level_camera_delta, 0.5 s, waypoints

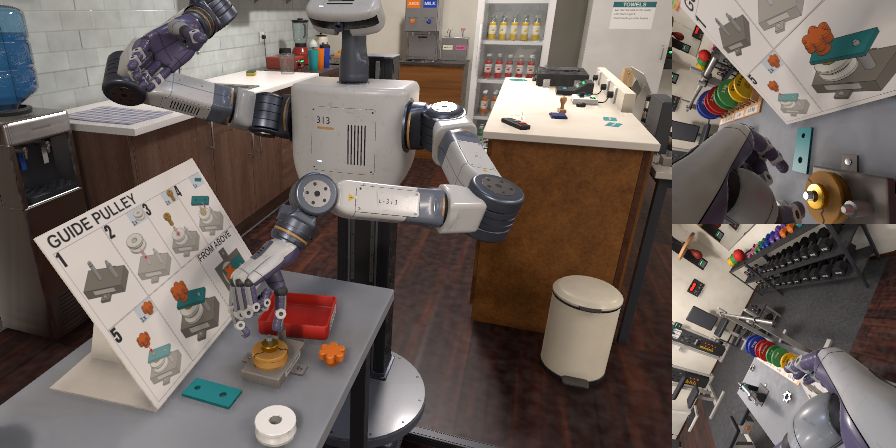R -271 68 875, 33 20 -92, -89 38 -23, 96, tips 15 -12 123, 21 106 124, 4 106 125, -13 107 122, -28 104 102. L -118 464 690, 11 94 -32, 93 2 38, 21, tips 15 -22 125, 15 -72 125, 7 -43 74, -10 -40 66, -21 -39 60. Camera 553, 0 39 92, 100 0 0

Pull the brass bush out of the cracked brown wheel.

R500500500 L511533508497512496494t500496500i500502500m500500500r500500500l501500500
